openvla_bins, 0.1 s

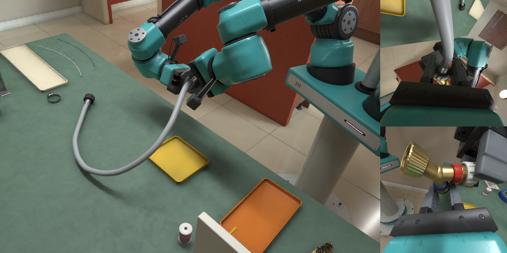R 28 -104 825, 78 48 -40, -54 21 -82, 25. L 7 -116 764, -57 8 82, -53 -80 -29, 33. Camera 617, 6 -77 -64

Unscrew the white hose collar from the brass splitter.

128 128 128 128 128 128 1 128 129 129 116 144 111 0
